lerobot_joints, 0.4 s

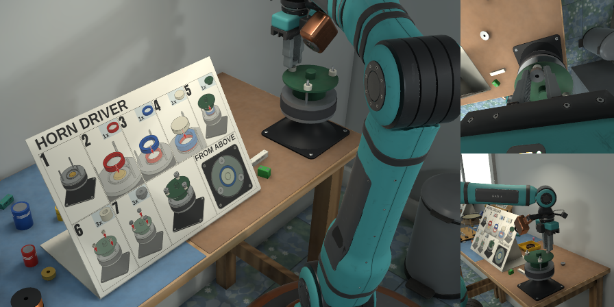R joints 26 -19 115 0 84 147, 425 -179 181, 0 -1 -100, 13 -99 1, 24. Base. Camera -501 712 818, 65 -50 -58, -61 -79 0
{"j1.pos": 26.0, "j2.pos": -18.5, "j3.pos": 114.5, "j4.pos": -0.3, "j5.pos": 83.8, "j6.pos": 146.6, "grip.pos": 21, "forward.pos": 0.0, "left.pos": 0.0, "turn_left.pos": 0.0}

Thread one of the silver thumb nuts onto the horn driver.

{"j1.pos": 26.0, "j2.pos": -18.4, "j3.pos": 114.7, "j4.pos": -0.3, "j5.pos": 83.8, "j6.pos": 159.0, "grip.pos": 31, "forward.pos": 0.2, "left.pos": 0.2, "turn_left.pos": 0.0}
